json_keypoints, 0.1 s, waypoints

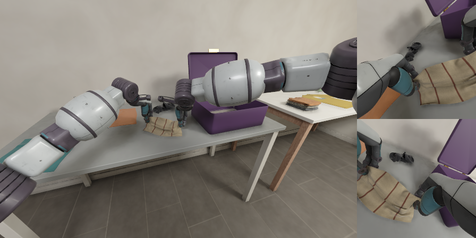R 869 -209 852, 7 4 -100, 90 -44 4, 0, tips 22 55 150, 30 71 154, 6 68 152. L 971 -37 852, 4 -5 -100, -91 41 -6, 0, tips 22 -55 150, 31 -73 154, 6 -69 152. Base. Head -16 28. Camera 279 -25 1210, 85 -24 -47, -28 -96 0
{"right": {"points": [861.2, -213.5, 971.3, 860.4, -204.6, 851.2, 878.3, -213.5, 852.1], "thumb": [21.7, 54.6, 150.1], "index": [30.2, 71.4, 154.0], "middle": [5.8, 67.7, 152.4]}, "left": {"points": [966.7, -30.5, 972.2, 962.1, -32.7, 851.8, 980.3, -41.0, 853.0], "thumb": [22.1, -55.2, 150.3], "index": [30.8, -72.7, 154.2], "middle": [6.3, -68.6, 152.0]}, "base": [0.0, 0.0, 0.000], "head": [-0.281, 0.485]}

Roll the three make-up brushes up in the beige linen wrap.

{"right": {"points": [861.3, -213.6, 971.2, 860.3, -204.6, 851.1, 878.5, -213.6, 852.0], "thumb": [23.8, 70.7, 143.1], "index": [29.6, 57.7, 148.5], "middle": [6.1, 63.9, 150.6]}, "left": {"points": [968.2, -31.1, 972.1, 962.1, -32.7, 851.8, 980.3, -41.0, 852.7], "thumb": [24.6, -70.6, 143.9], "index": [29.6, -56.7, 148.0], "middle": [5.7, -66.1, 150.5]}, "base": [-0.3, 0.0, 0.000]}
